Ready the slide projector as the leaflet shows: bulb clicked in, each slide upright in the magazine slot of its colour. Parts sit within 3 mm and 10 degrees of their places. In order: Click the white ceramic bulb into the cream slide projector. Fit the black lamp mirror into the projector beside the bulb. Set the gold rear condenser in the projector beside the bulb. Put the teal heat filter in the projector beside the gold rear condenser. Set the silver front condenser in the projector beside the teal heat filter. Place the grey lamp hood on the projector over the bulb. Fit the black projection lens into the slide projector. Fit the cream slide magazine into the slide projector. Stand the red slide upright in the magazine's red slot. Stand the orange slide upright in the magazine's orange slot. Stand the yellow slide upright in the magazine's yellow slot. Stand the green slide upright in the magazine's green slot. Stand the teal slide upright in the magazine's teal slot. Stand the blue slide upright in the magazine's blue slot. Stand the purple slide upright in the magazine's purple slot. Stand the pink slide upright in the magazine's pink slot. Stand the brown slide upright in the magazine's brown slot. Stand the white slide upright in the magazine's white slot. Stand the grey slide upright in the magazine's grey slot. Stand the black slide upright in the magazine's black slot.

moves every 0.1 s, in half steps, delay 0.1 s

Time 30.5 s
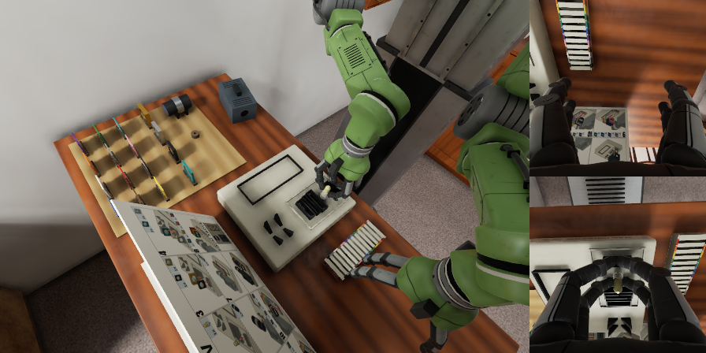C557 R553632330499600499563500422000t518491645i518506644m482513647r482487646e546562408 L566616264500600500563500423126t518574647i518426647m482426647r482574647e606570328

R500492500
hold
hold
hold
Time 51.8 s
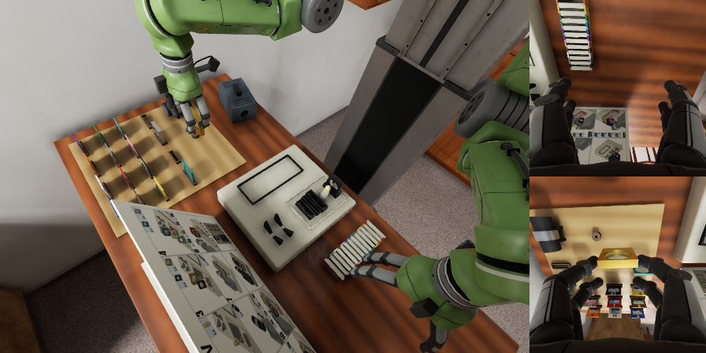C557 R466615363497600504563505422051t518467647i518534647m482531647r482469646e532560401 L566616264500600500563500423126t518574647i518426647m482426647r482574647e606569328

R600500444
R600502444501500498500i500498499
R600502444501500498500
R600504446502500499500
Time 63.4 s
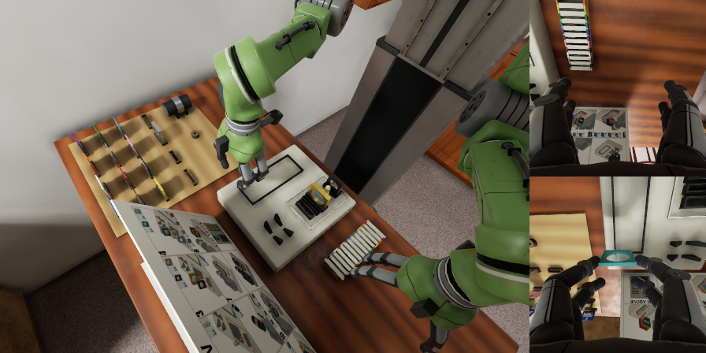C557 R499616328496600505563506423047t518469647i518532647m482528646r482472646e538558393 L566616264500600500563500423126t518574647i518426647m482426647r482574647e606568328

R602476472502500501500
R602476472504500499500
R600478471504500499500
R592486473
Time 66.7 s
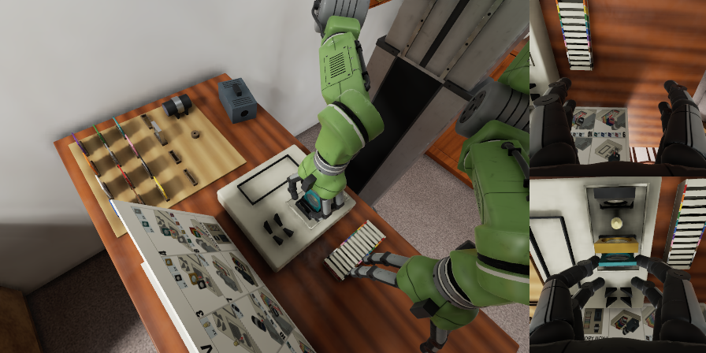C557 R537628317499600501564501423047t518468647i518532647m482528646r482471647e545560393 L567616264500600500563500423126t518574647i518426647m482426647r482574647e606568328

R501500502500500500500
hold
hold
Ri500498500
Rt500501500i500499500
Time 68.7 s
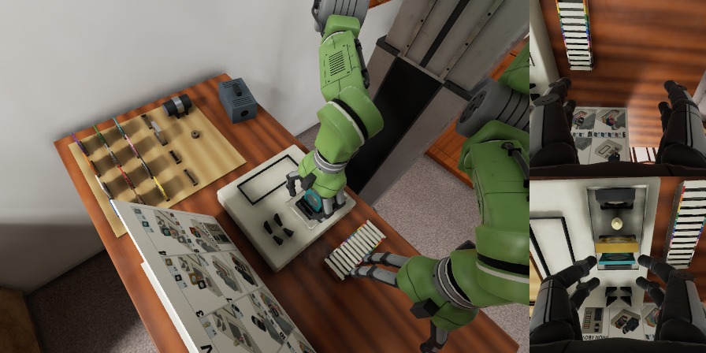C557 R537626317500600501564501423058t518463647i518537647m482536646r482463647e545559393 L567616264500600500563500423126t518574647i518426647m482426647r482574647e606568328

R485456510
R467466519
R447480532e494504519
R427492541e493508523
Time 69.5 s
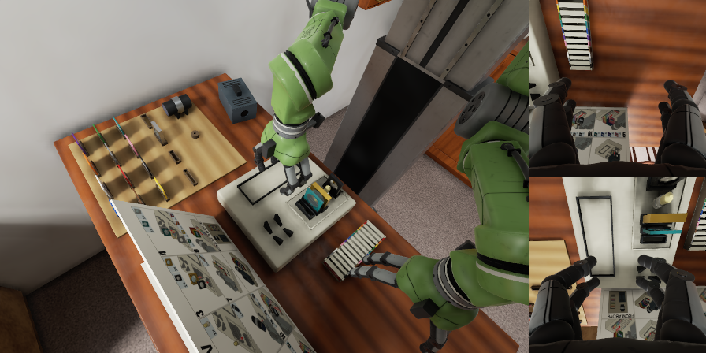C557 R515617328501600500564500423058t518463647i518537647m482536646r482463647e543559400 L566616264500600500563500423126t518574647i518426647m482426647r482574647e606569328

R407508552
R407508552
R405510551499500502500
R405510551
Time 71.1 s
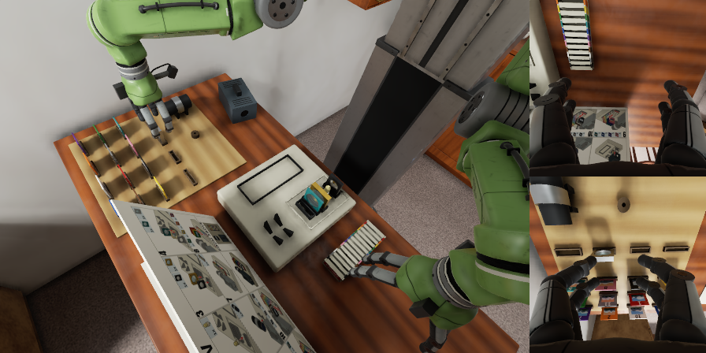C557 R437627371501600499563499422058t518463647i518537647m482536646r482463647e509557396 L566616264500600500563500423126t518574647i518426647m482426647r482574647e606569328

R480512511
R490510505
R497508503
hold
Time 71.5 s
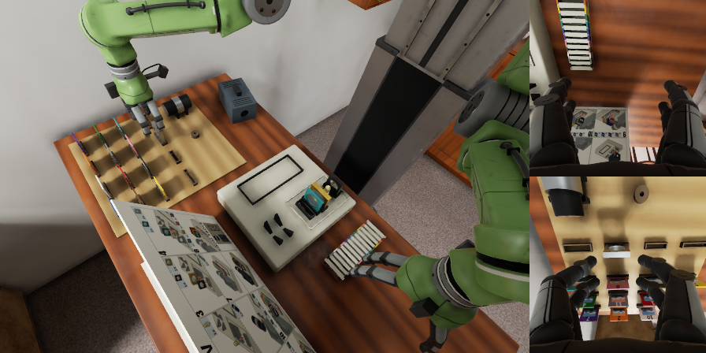C557 R431630373500600499563499422058t518463647i518537647m482536646r482463647e504556396 L566616264500600500563500423126t518574647i518426647m482426647r482574647e606569328

hold
hold
hold
R502506499
R504516499
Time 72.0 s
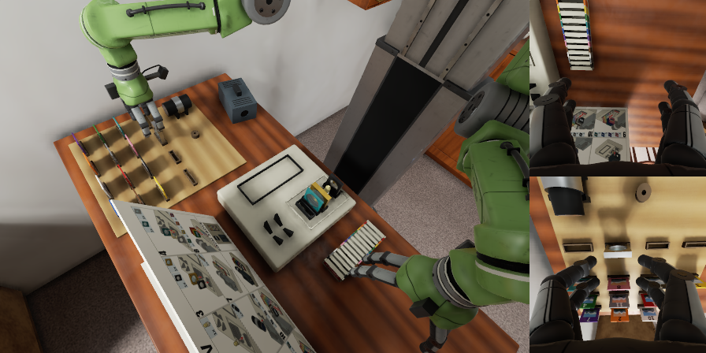C557 R431631373500600499563500422058t518463647i518537647m482536646r482463647e504556396 L566616264500600500563500423126t518574647i518426647m482426647r482574647e606569328

R504524501
R504530501
R502526501
R502518501
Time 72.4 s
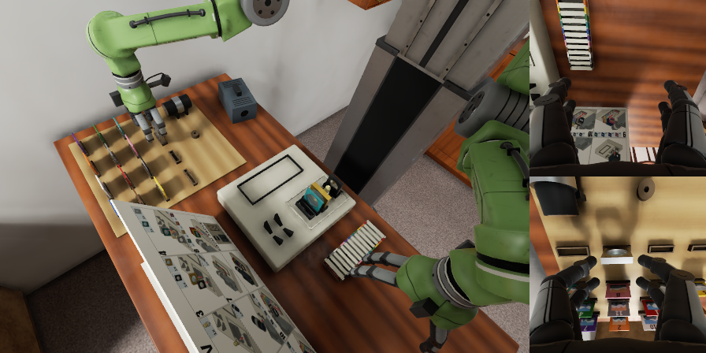C557 R432637373500600499563500422058t518463647i518537647m482536646r482463647e504556396 L566616264500600500563500423126t518574647i518426647m482426647r482574647e606569328

R502508501
hold
R502498501
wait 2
Rt500506500i500495500m500495501r500505500
hold
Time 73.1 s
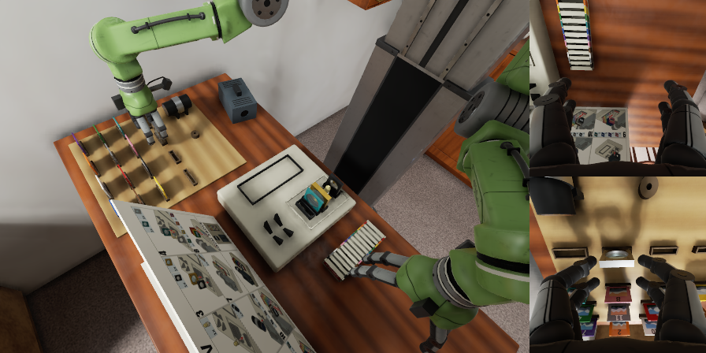C557 R431638373500600499563500422058t518463647i518537647m482536646r482463647e503557396 L566616264500600500563500423126t518574647i518426647m482426647r482574647e606569328

Rt500506499i500495500r500505500
Rt500504499i500495500m500495500r500505500
Rt500505499i500495499m500495499r500505499
Rt500509498i500489497m500488497r500512497
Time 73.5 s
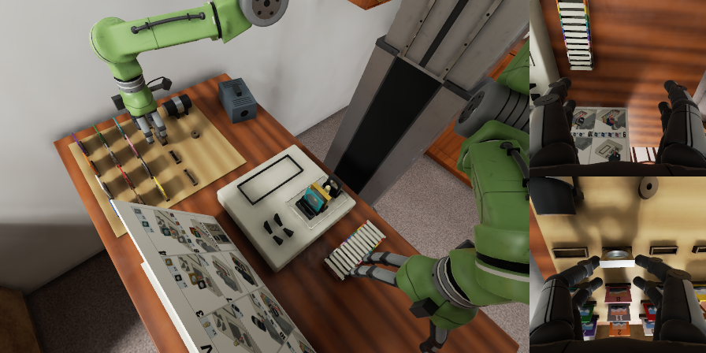C557 R431638373500600499563500422046t518469647i518531647m482531647r482468647e503557396 L566616264500600500563500423126t518574647i518426647m482426647r482574647e606569328

Rt500511497i500486496m500486496r500514496
Rt500509498i500488498m500491498r500509498
R502494501i500490499m500497500r500503500
R502486501t500506499i500493499m500503501r500497501
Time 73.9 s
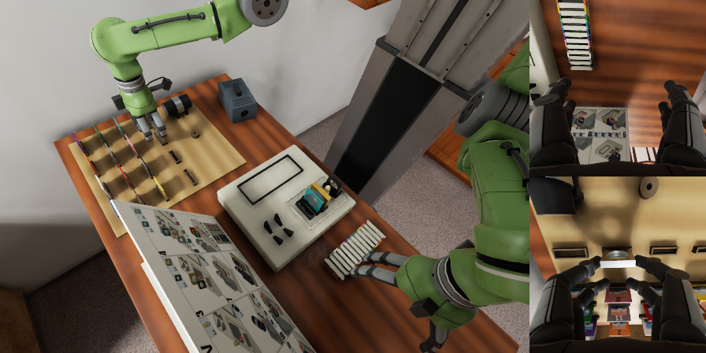C557 R431639373500600499563500422041t518472646i518529646m482518644r482481644e503557396 L566616264500600500563500423126t518574647i518426647m482426647r482574647e606569328

R504474499t500504500i500494499m500505502r500495502
R512460495t500503500i500495499m500506502r500494502
R529454486i500496499m500505501r500495501
R552458472502498501500t500502499i500497499m500504500r500496500
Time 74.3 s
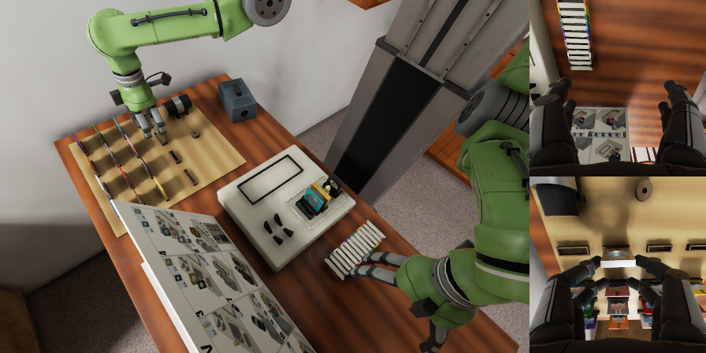C557 R432633373499600499563500422042t518472647i518530647m482522646r482477645e505557396 L566616264500600500563500423126t518574647i518426647m482426647r482574647e606569328

R573466459m500503500r500497500
R588470451502500501500i500497500
R595474447502500501500t500502500i500498500m500502501r500498501
R598476446504500501500t500503500i500496500m500500501r500500501e560512501 Le499498498
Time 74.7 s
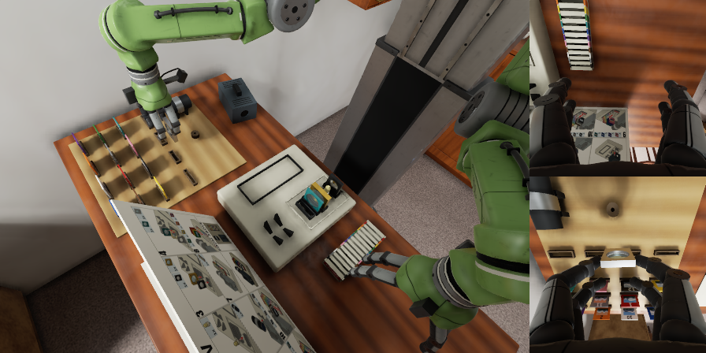C557 R446625365498600501564502423043t518471646i518530647m482526646r482473646e518559396 L566616264500600500563500423126t518574647i518426647m482426647r482574647e606569328

R598478444i500495499m500499500r500501500e553508503
R596480443502500499500i500496499e547502504 Le499504498
R596480445i500497499m500500499r500500499e541496504
R598482446502500499500t500502499m500501500r500499500e534498504
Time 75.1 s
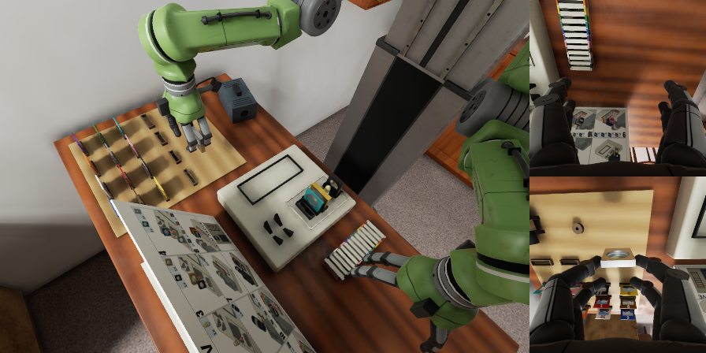C557 R467620353496600503563505423043t518471647i518530647m482526646r482473646e531561397 L566616264500600500563500423126t518574647i518426647m482426647r482574647e606569328

R598482446
R598482446502500501500i500498500r500498501
R598480446m500501500
R598482446502500499500i500497500r500499500
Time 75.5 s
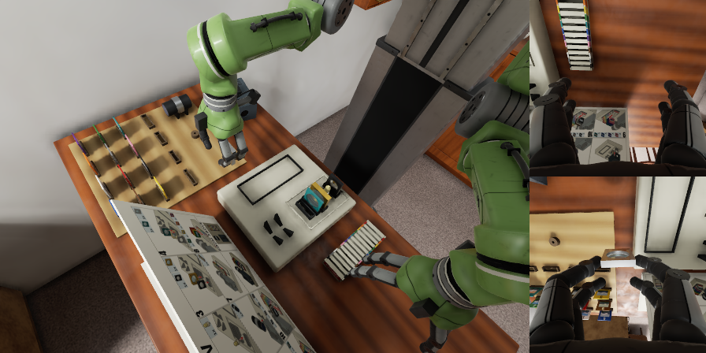C557 R488616341495600505563507423043t518471646i518531647m482527646r482472646e538560399 L566616264500600500563500423126t518574647i518426647m482426647r482574647e606569328

R598482444i500496499m500499500r500501500
R598484444502500499500i500495499
R598484446t500503500i500495499r500502500
R598484446502500501500
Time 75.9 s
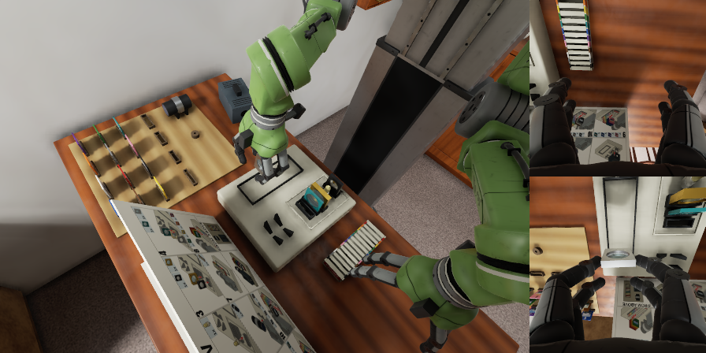C557 R508613329494600507563509423043t518471646i518531647m482526646r482472646e541557396 L566616264500600500563500423126t518574647i518426647m482426647r482574647e606569328

R595488447t500503500i500496500
R588494451i500497500m500501500r500499500
R567508464501500498500t500502500
R540526478i500497499
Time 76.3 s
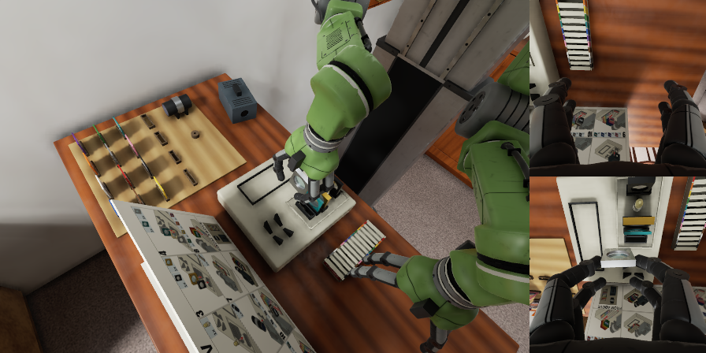C557 R528610317493599508563511423043t518472647i518531647m482526646r482473646e543554388 L567616264500600500563500423126t518574647i518426647m482426647r482574647e606569328

R519538491m500501500r500499500
R507542498i500498499
R501538502m500501500r500499500
R501526502
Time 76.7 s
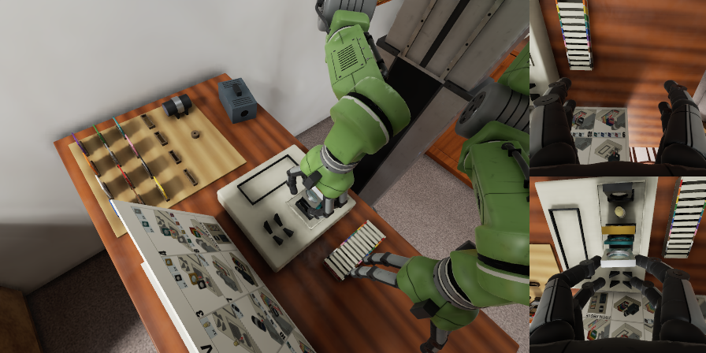C557 R534618314493599509563511423043t518471647i518531647m482527646r482472646e544555385 L567616264500600500563500423126t518574647i518426647m482426647r482574647e606569328

R501514502
R501506502t500501499
hold
hold
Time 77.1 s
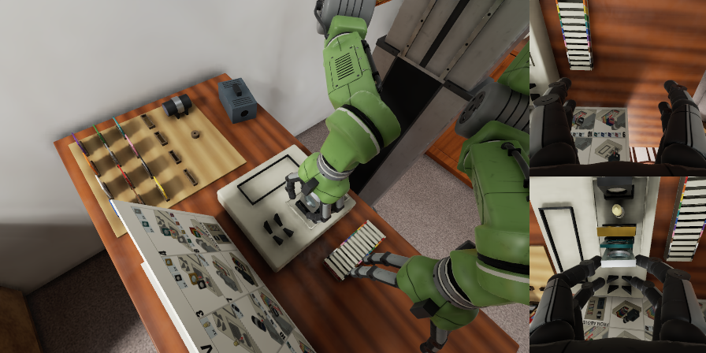C557 R534622314494599509563511423044t518472647i518531647m482528646r482472646e544556385 L567616264500600500563500423126t518574647i518426647m482426647r482574647e606569328

R499500502
Rt500503500i500495500m500498500r500502500
Ri500494499r500503499
Rt500504499m500497499
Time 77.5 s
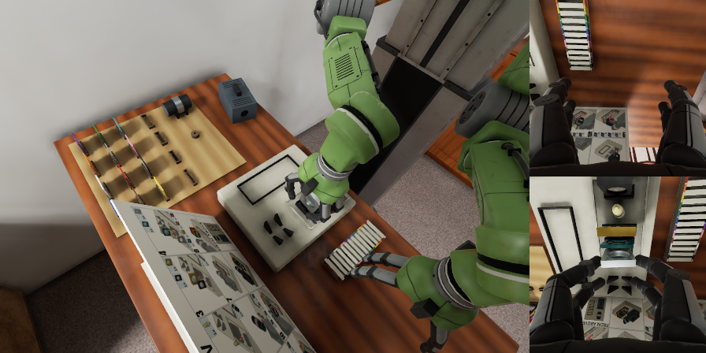C557 R534622314494599508563511423043t518471647i518531647m482527646r482472646e544556385 L567616264500600500563500423126t518574647i518426647m482426647r482574647e606569328

Rt500503499i500496499m500499500r500501500
Ri500497499m500501500r500499500
Rt500502500
Ri500498500
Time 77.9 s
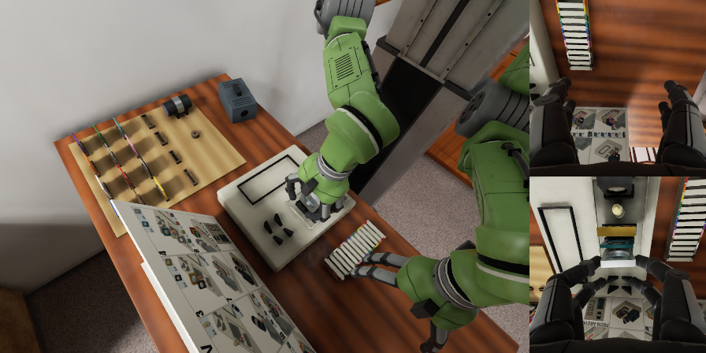C557 R534622314494599508563511423043t518472647i518530647m482526646r482474646e544556386 L567616264500600500563500423126t518574647i518426647m482426647r482574647e606569328

Rr500498501
R499498504m500501500
hold
hold
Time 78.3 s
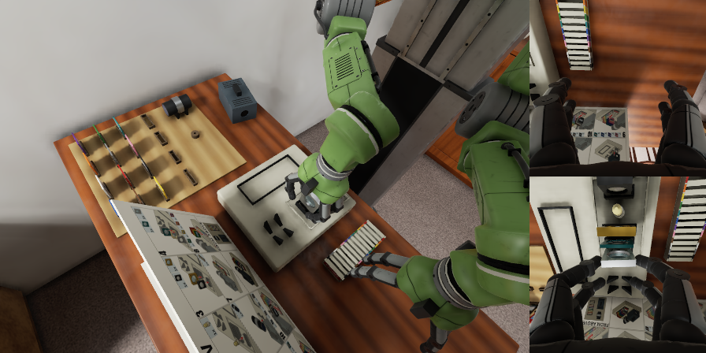C557 R534622314494599508563511423044t518472647i518531647m482527646r482472647e544556386 L567616264500600500563500423126t518574647i518426647m482426647r482574647e606569328

Rt500501499
Rm500501500
R501500502
R500504500502502501500
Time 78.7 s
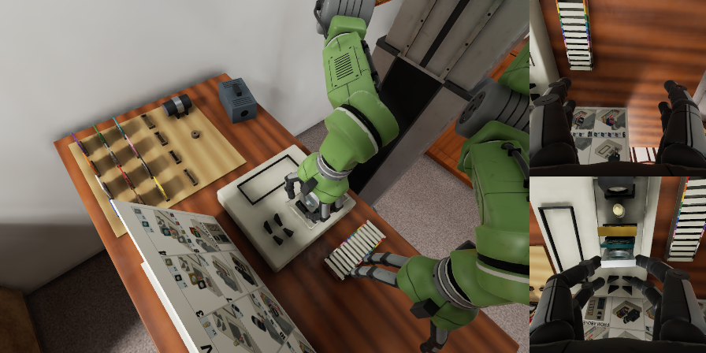C557 R534622314494599508563510423044t518471647i518531647m482527646r482471647e544556386 L567616264500600500563500423126t518574647i518426647m482426647r482574647e606569328

R498510499502504499500t500503500i500495499m500498500r500502499
R498510499t500504500i500494499m500497500r500504499
R499510502i500493499m500496500
R502508501i500495499m500499500r500501500
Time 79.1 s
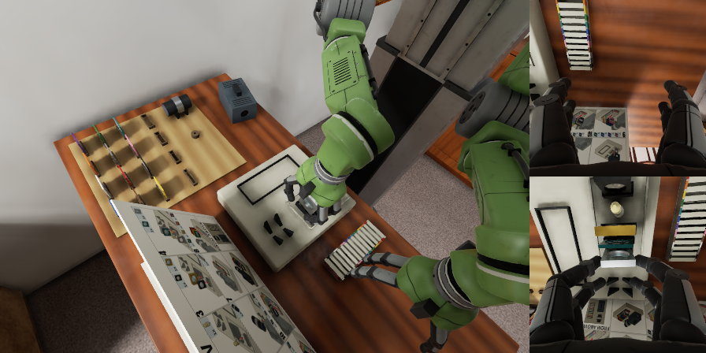C557 R533624314494599510562511422043t518472647i518530647m482526646r482474646e544557384 L567616264500600500563500423126t518574647i518426647m482426647r482574647e606569328

R504504499t500503499i500496499
R502502499497500497500t500502499i500497499m500502500r500498500
R499506502493500496500
R496508507492500493500i500498499m500502500r500498500
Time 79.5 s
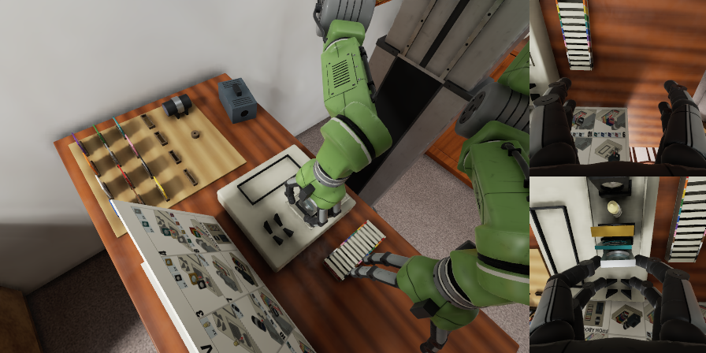C557 R534626313496600508562509422043t518471647i518530647m482526646r482474646e544557384 L567616264500600500563500423126t518574647i518426647m482426647r482574647e606569328

R495508509492500493500i500498500
R497508510492500493500
R498506508493500496500i500496500m500499500r500501500
R498504506495500496500t500503499i500495499
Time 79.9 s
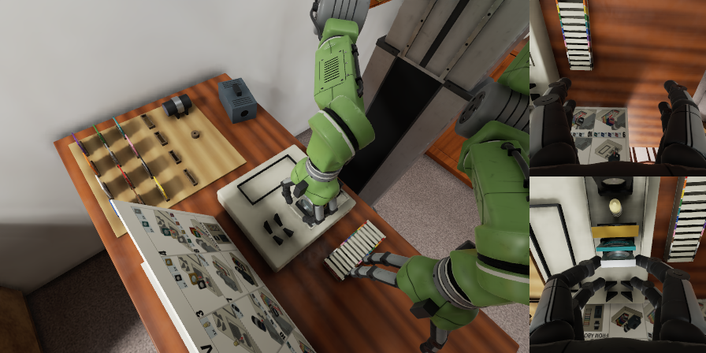C557 R533628314500600502562502422044t518471647i518531647m482527646r482472646e543559388 L567616264500600500563500423126t518574647i518426647m482426647r482574647e606569328

R499502502
R499502502500500500500i500496499
Rt500503500i500497500
hold
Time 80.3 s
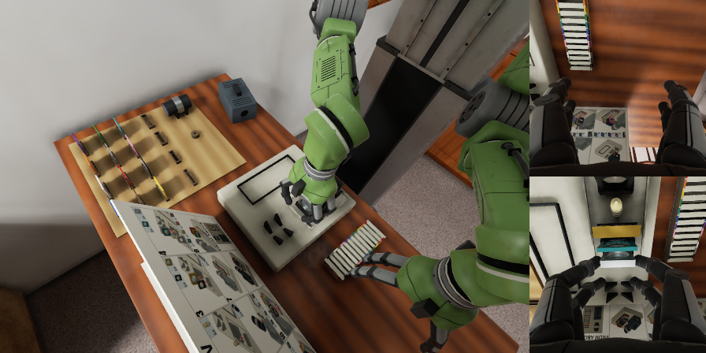C557 R533628314501600501563500422043t518471646i518530646m482526646r482473646e543559390 L567616264500600500563500423126t518574647i518426647m482426647r482574647e606569328

hold
Rt500501500i500498500
Rt500500499i500499500
R501498502t500499500i500501500m500501500r500499500
Rt500498500i500502500m500502500r500498500
Rt500497500i500503500m500503500r500497500
Rt500497500i500503500m500504500r500496500
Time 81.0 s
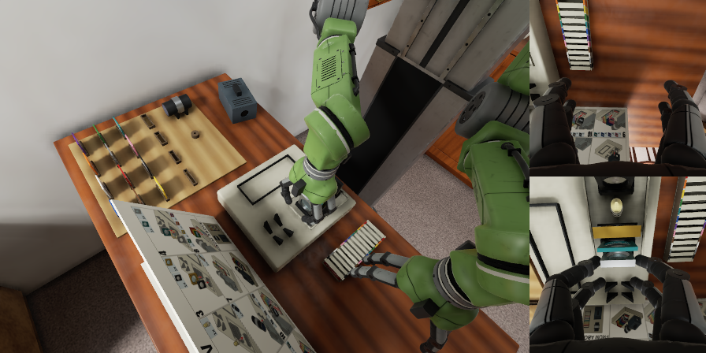C557 R533628314501600501563500422047t518469647i518532647m482528646r482472646e543559390 L567616264500600500563500423126t518574647i518426647m482426647r482574647e606569328

Rt500492500i500508500m500510500r500490500
Rt500487500i500513500m500515501r500485501
Rt500483500i500517500m500519501r500482501
Rt500482500i500518500m500520500r500481500
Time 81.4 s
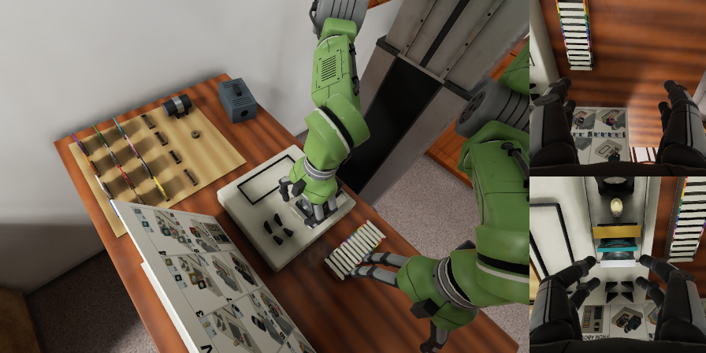C557 R533628314501600501563500422066t518459647i518541647m482539647r482461647e543559390 L567616264500600500563500423126t518574647i518426647m482426647r482574647e606569328

Rt500485500i500516500m500517500r500483500
Ri500509499r500489499
hold
hold
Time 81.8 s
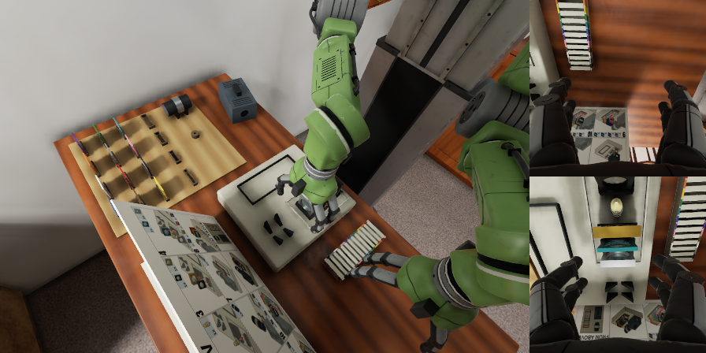C557 R533628314501600501563500422100t518442647i518558647m482558647r482442647e543559390 L567616264500600500563500423126t518574647i518426647m482426647r482574647e606569328

Rr500499500
hold
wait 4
R501494502
R501488502
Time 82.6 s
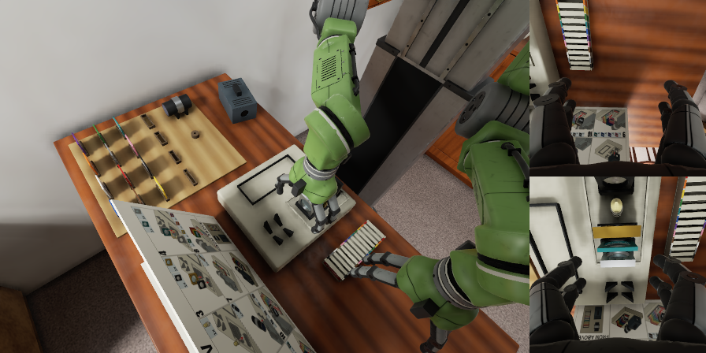C557 R533628314501600501563500422101t518441647i518559646m482558647r482441647e543559390 L567616264500600500563500423126t518574647i518426647m482426647r482574647e606569328

R499476502
R499460502e500496500
R491454508500496500500e499494504
R477460520500490500500e497496511
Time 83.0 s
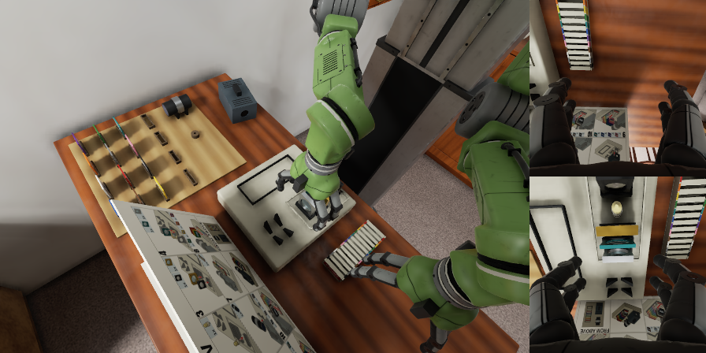C557 R533623314501600501562500422101t518441647i518559646m482558647r482441647e543558390 L567616264500600500563500423126t518574647i518426647m482426647r482574647e606569328

R460474536500482500500
R443488552500474500500
R429496564502470501500
R424502571502466501500
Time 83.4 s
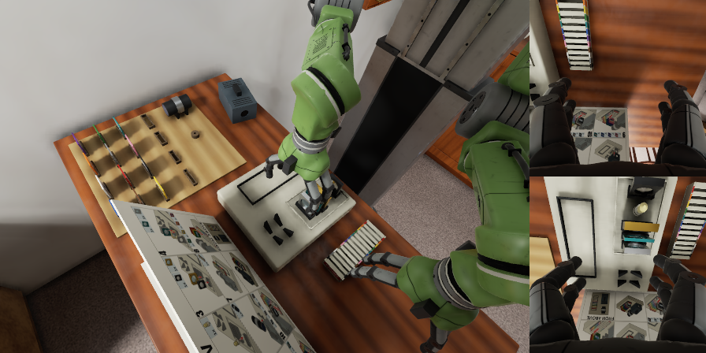C557 R525617321501600501572500431101t518441647i518559646m482558647r482441647e543558396 L567616264500600500563500423126t518574647i518426647m482426647r482574647e606569328

R425506576499464502500
R427508578499462502500
R427508583501462502500
R429508583501464502500
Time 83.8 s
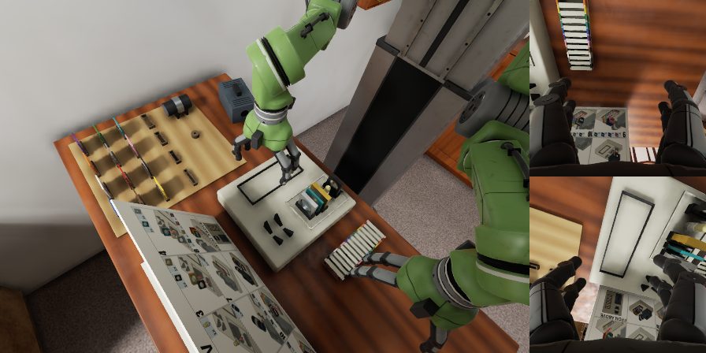C557 R508618337501600501588499452101t518441647i518559646m482558647r482441647e544560405 L566616264500600500563500423126t518574647i518426647m482426647r482574647e606569328

R433510584499464502500
R436512587499462502500
R438510590501462502500
R440510591501464502500
